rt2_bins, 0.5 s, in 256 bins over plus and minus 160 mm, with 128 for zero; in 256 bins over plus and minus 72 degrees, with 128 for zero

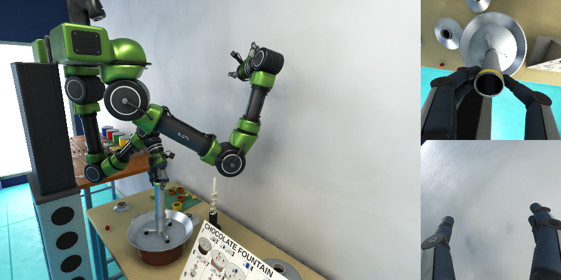R 566 -244 860, 62 73 29, 33 -58 75, 126, tips 0 -75 146, 12 74 147, -12 74 147. L 245 -87 344, 1 4 -100, 3 -100 -4, 33, tips 0 25 144, 12 -25 146, -12 -25 147. Base. Camera -207 -907 810, 65 71 -28, 74 -67 2

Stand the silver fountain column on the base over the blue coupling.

0 128 128 128 128 128 128 0 128 128 128 128 128 128 128 128 128 128 128 126 128 128 128 176 128 154 138 128 104 135 128 104 136 128 128 128
